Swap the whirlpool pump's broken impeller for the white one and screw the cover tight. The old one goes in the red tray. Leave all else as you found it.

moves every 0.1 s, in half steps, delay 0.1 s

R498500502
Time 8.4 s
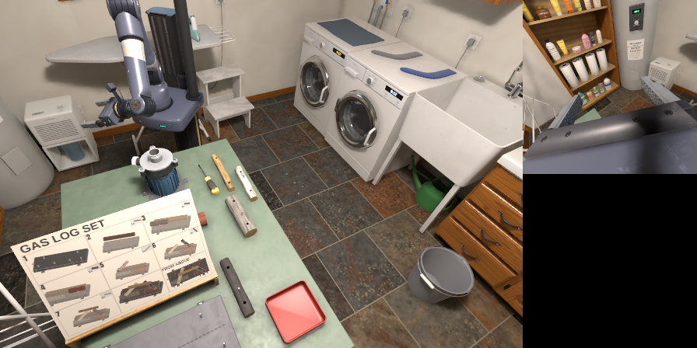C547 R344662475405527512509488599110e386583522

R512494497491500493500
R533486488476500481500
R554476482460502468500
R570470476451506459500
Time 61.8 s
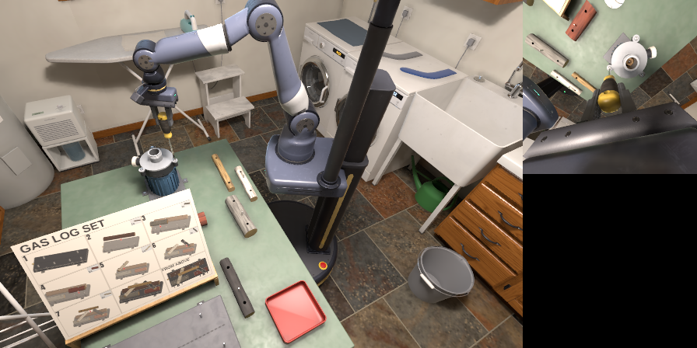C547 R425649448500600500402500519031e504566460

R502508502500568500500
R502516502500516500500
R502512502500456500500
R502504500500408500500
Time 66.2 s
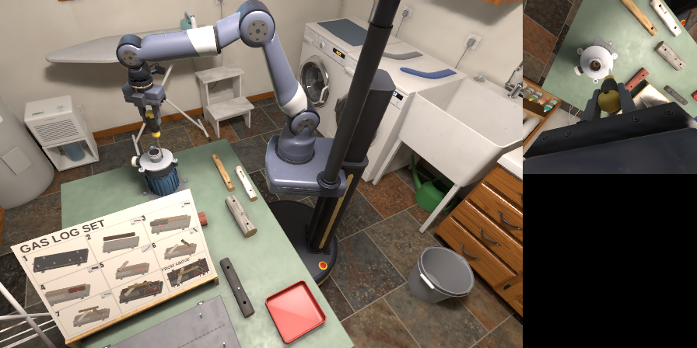C547 R417644441500600500596500473031e499569457

R485492488500610500500
R485494490500610500500
R485496492500612500500
R483498494500612500500
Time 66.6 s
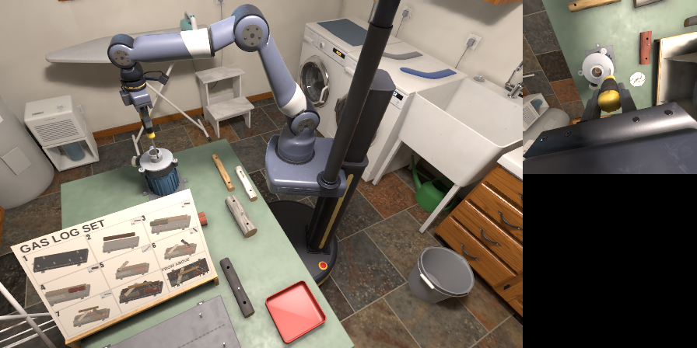C547 R413642439500600500545500411031e495572456

R481500496500612500500
R482502500498612500500
R482502500498612500500
R480502500500614500500
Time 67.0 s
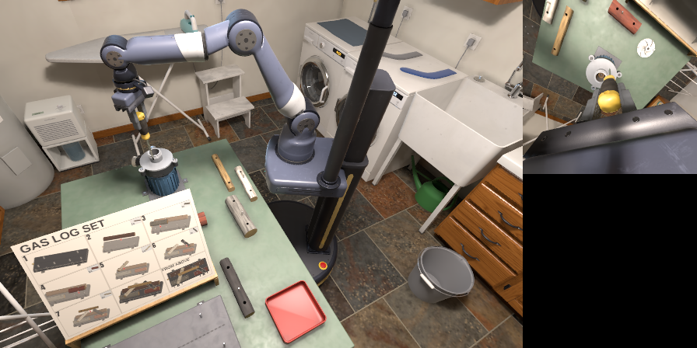C547 R409643438500600500464500407031e491574455

R480504500500612500500
R482502502500612500500
R482502502500612500500
R482502500500610500500
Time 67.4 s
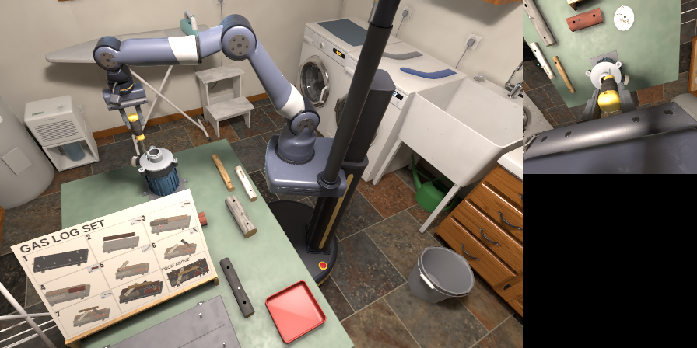C547 R404644437500600500406500465031e487578454

R482504500500606500500
R484502502500600500500
R488502501500586500500
R490500501500568500500
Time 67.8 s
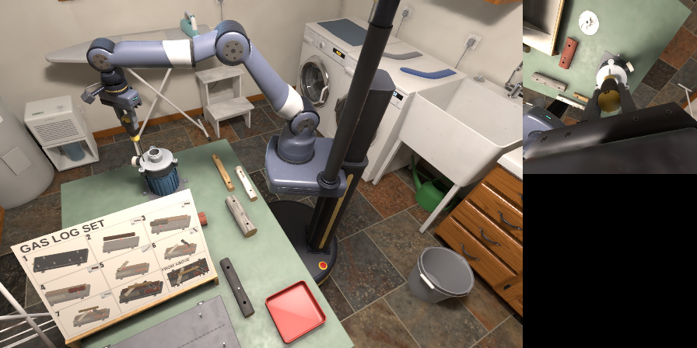C547 R400645437500600500409500541031e483581454

R494498501500538500500
R500498502
hold
hold
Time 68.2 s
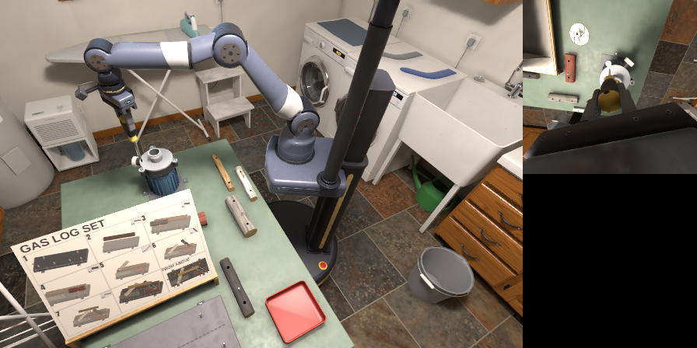C547 R399645437500600500421500561031e481583453

R495510491
R490524483
R492528487
R500522496
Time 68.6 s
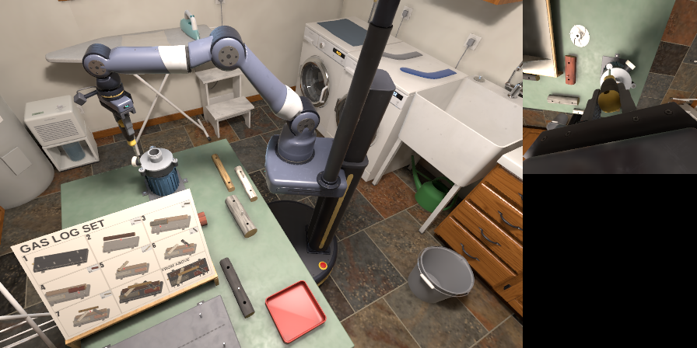C547 R397649435500600500421500561031e480585452

R504518502
R504514502500494500500
R502508502500452500500
R502506502500406500500
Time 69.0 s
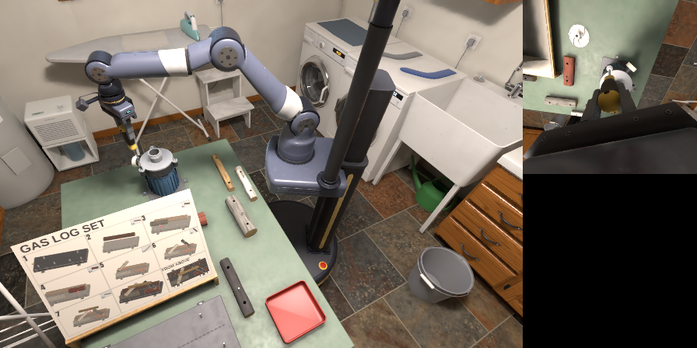C547 R397652434500600500417500556031e479585452

R502504502500384500500
R502504502500382500500
R502504502500380500500
R502504502500380500500
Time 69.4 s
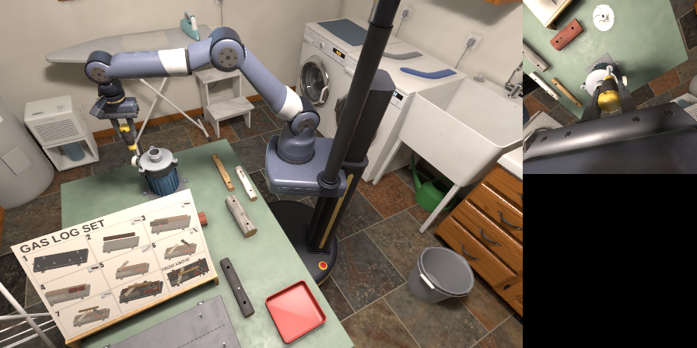C547 R397652434500600500403500475031e479585452

R504504502500382500500
R504502502500380500500
R504502502500382500500
R502502502500380500500
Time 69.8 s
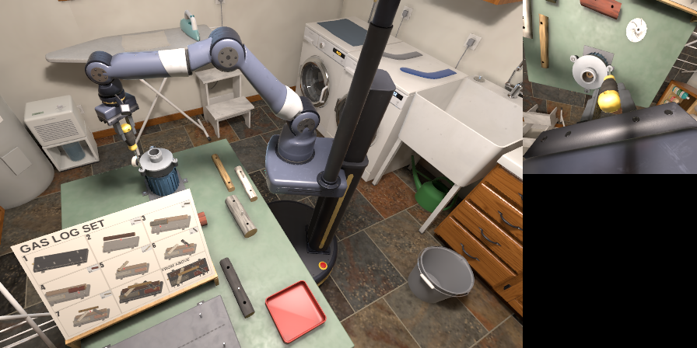C547 R397652434500600500458500409031e479585452

R502502502500380500500
R504502502500380502500
R504502504500382502500
R502502504500382500500
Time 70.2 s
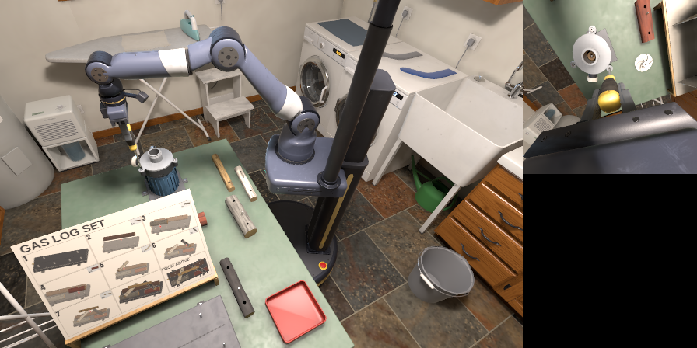C547 R397652434500600500544500410031e479585452

R500502502500380500500
R502502502500380502500
R502502502500382502500
R502502502500382502500
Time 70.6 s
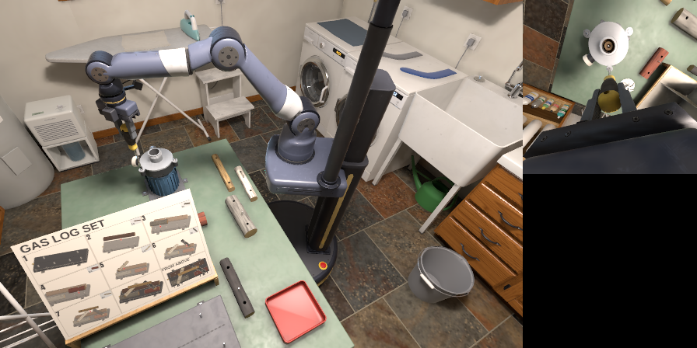C547 R397652434500600500597500478031e479585452

R500502502500380500500
R500502502500382500500
R502502502500380500500
R502502502500388502500
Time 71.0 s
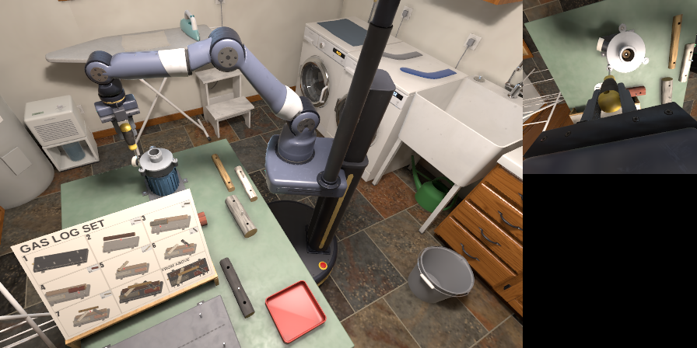C547 R397652434500600500579500561031e479585452

R502504502500430502500
R502504502498474500500
hold
R502504502500500500500
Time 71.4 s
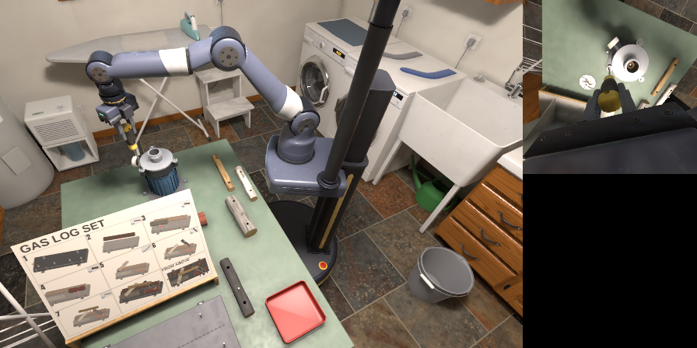C547 R397652435500600500547500588031e479585452

hold
hold
R500492502500496500500
R500482502500502500500
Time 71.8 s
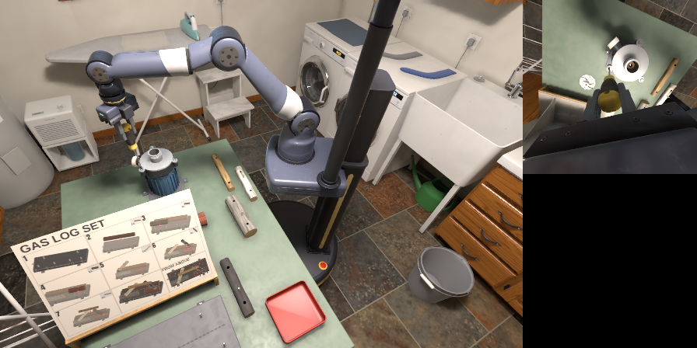C547 R397652434500600500546500589031e480585452

R502482502500546500500
R504492502500592500500
R504496502500614500500
R504498500498618500500
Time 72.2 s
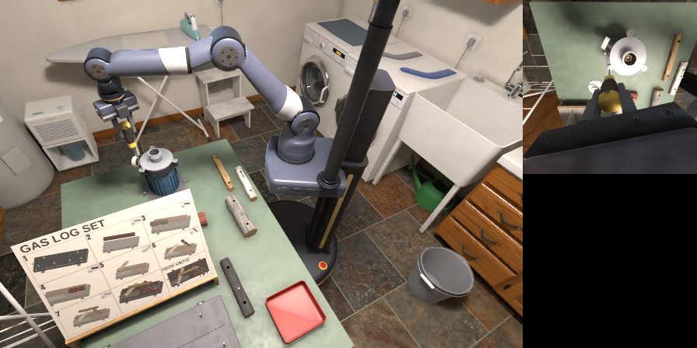C547 R397650434500600500580500561031e480585452

R502498500498618500500
R502498502500620498500
R502498502500620498500
R502498502500618500500
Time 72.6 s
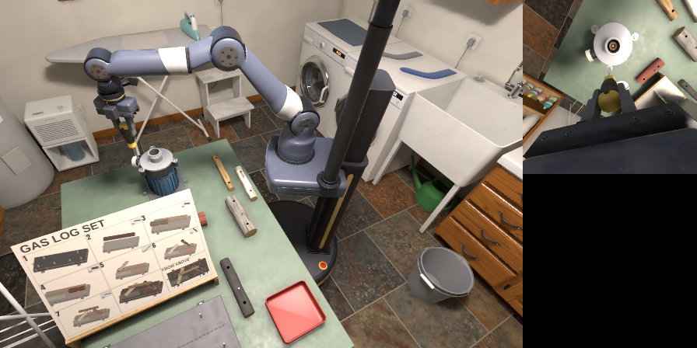C547 R397650434500600500597500475031e480585452

R504496500500616500500
R502496500500618500500
R502498502500618500500
R502498502500620500500
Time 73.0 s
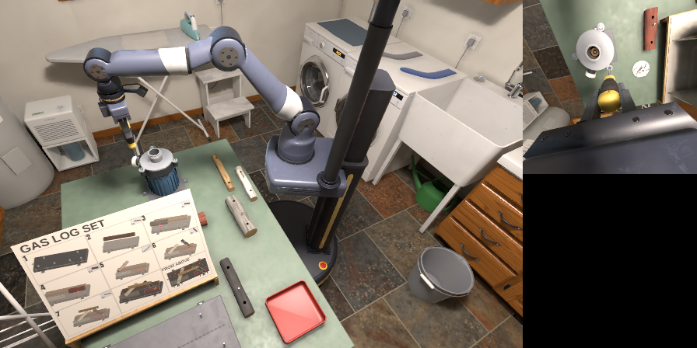C547 R397650434500600500542500409031e480585452

R502496502498620500500
R502498502498620500500
R502498502500620500500
R500498502500618498500
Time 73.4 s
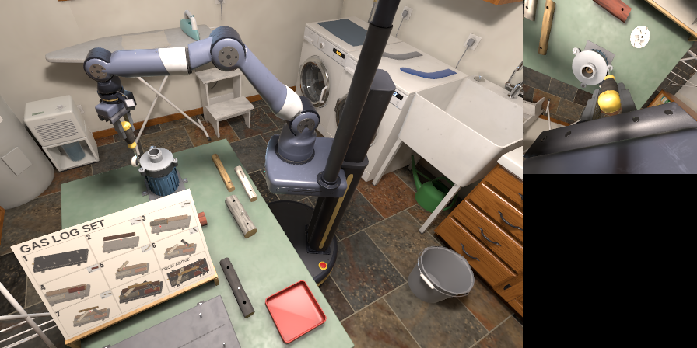C547 R397650434500600500456500410031e480585452

R500498502500620500500
R502498504500618500500
R504496502500620500500
R502496502500620500500
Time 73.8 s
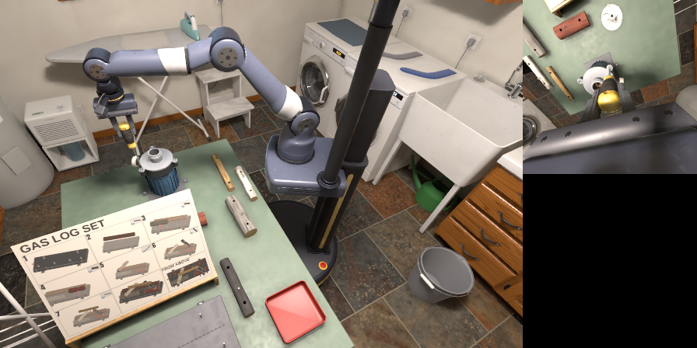C547 R397650434500600500402500478031e479585452

R502498502500622500500
R502500504500612500500
R502508504500568500500
R502516502500516500500
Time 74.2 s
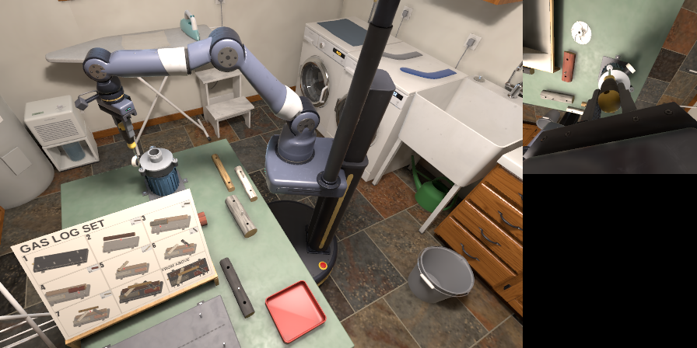C547 R397650434500600500418500557031e479585452

R502512500500456500500
R504502502500406500500
R504502502500384500500
R504502502500382500500
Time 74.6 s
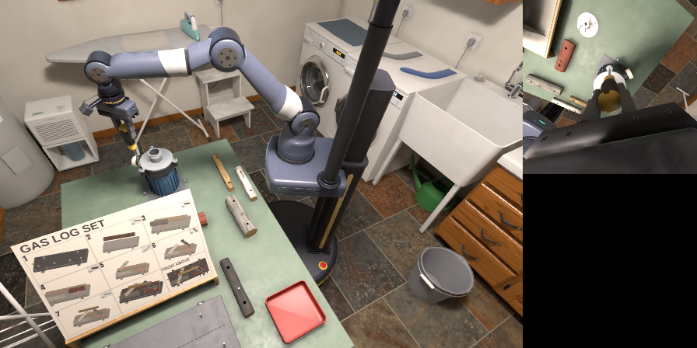C547 R397652434500600500402500519031e479585452

R502502502500380500500
R502502502500382500500
R504502502500380500500
R504502502500380500500
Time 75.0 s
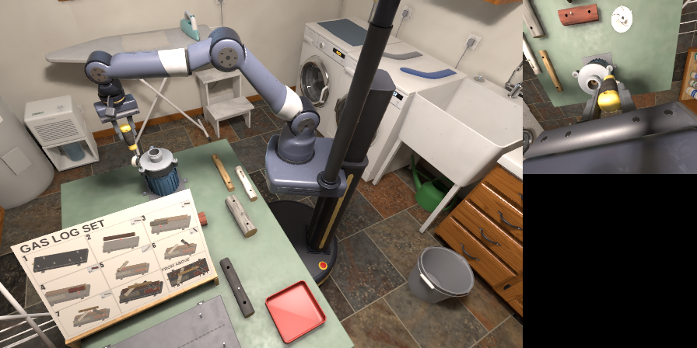C547 R397652434500600500423500436031e479585452

R504502502500378500500
R502502502500380500500
R504502502500382500500
R504502502500380500500
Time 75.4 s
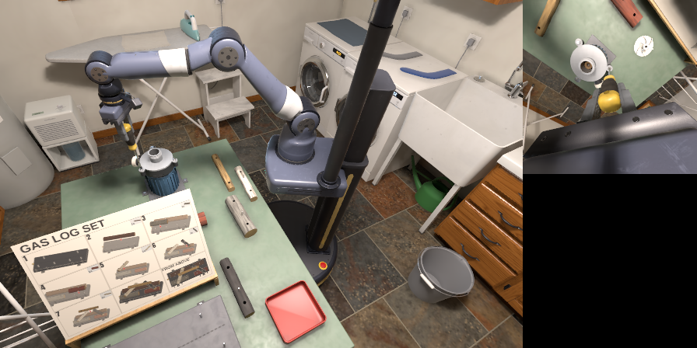C547 R397652434500600500501500400031e479585452

R504502502500380502500
R502502504500378500500
R502502504500382500500
R502502502500382500500
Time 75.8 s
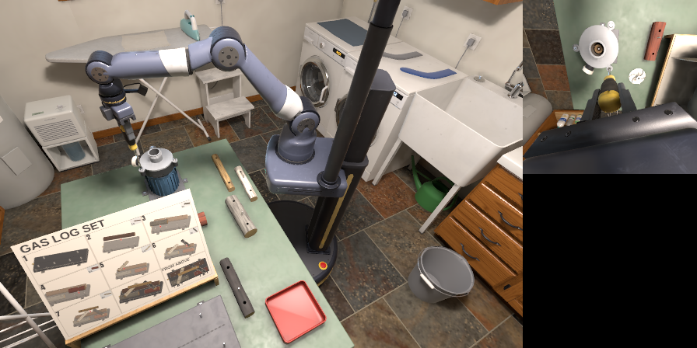C547 R397652434500600500579500438031e479585452

R502502502500380502500
R502502502500380502500
R502502502500380502500
R500502502500380502500
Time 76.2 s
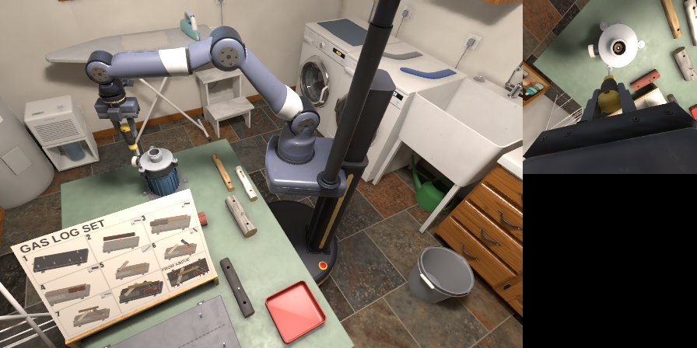C547 R397652434500600500598500521031e479585452

R500502502500380500500
R500502502500388500500
R502502502500430502500
hold
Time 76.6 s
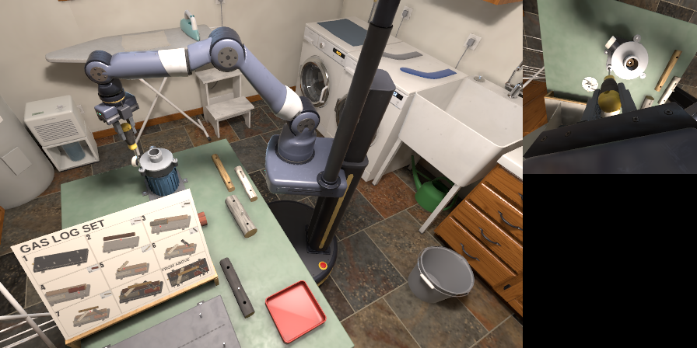C547 R397652434500600500551500586031e479585452

R502502502500494500500
hold
hold
R502492502500498500500
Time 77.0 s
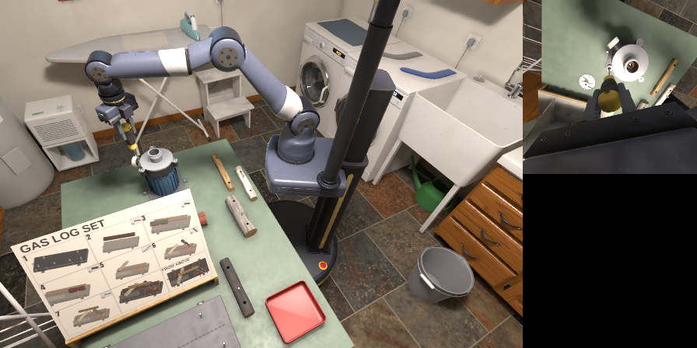C547 R397652434500600500546500589031e479585452

R502482502500502500500
R502482502500544500500
R502492502500592500500
R504498502500614500500
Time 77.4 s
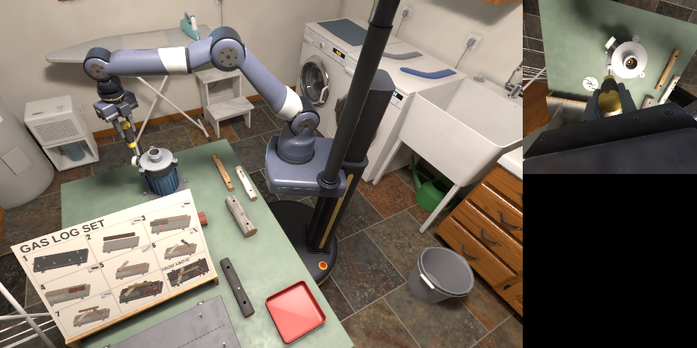C547 R397650434500600500565500576031e479585452

R504498502500618500500
R504496500500620500500
R502498500500620500500
R502498500500620500500
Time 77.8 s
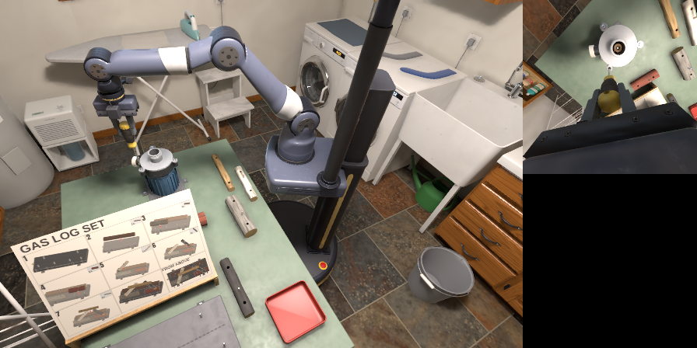C547 R397650434500600500600500498031e480585452

R502498502500620500500
R502496502500620500500
R502496502500620500500
R502498500498618500500
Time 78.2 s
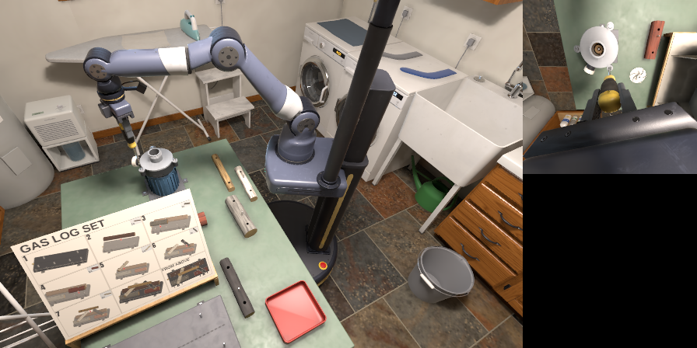C547 R397650434500600501561500421031e479585452

R502498500498620500500
R502498502500618500500
R502498504500620498500
R502498502500620500500
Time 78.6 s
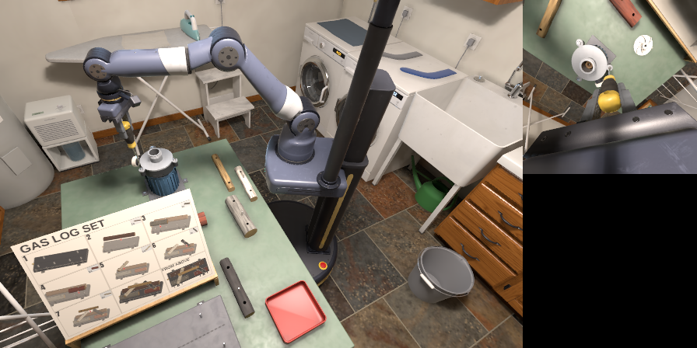C547 R397650434500600500477500403031e479585452

R502498502500620500500
R502498502500618500500
R500498504500620500500
R502496504500618500500
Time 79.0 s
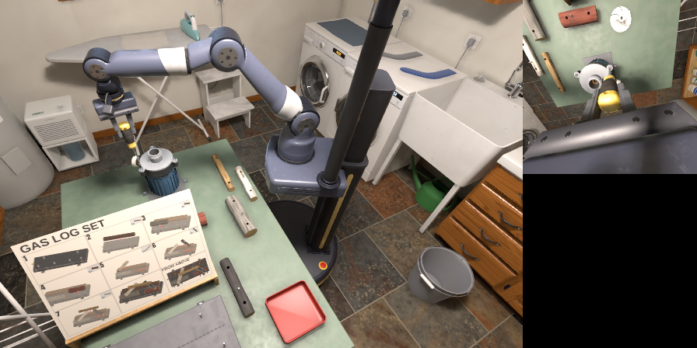C547 R397650434500600500410500457031e479585452

R502496502500620500500
R504498502500620500500
R504500502500612500500
R502508502500568500500
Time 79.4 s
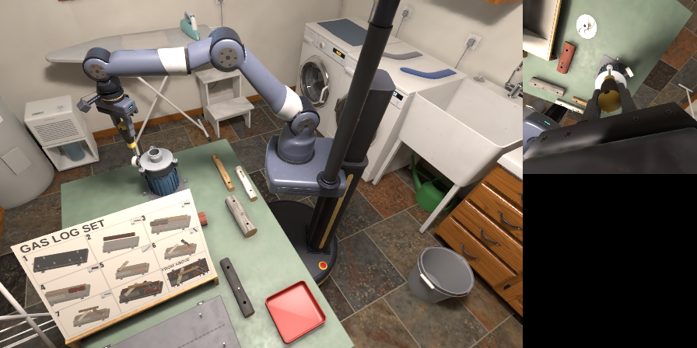C547 R397650434500600500410500543031e479585452

R502514502500518500500
R502512502500456500500
R504504502498406500500
R502502502500386500500
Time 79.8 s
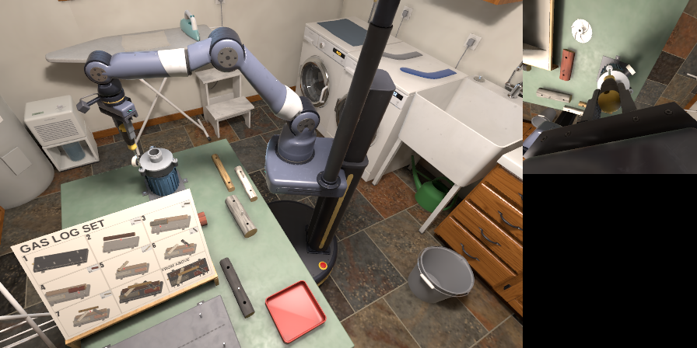C547 R397652434500600500408500540031e479585452

R502502500500380500500
R504502500500380500500
R504502502500378500500
R504502502500380500500
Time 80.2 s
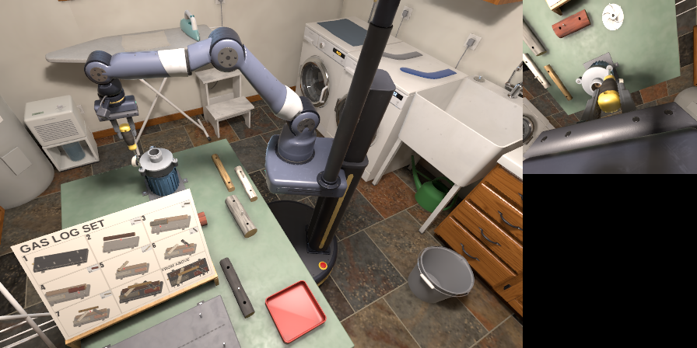C547 R397652434500600500411500454031e479585452

R502502502500382500500
R502502502500382500500
R504502502500378500500
R504502502500380500500
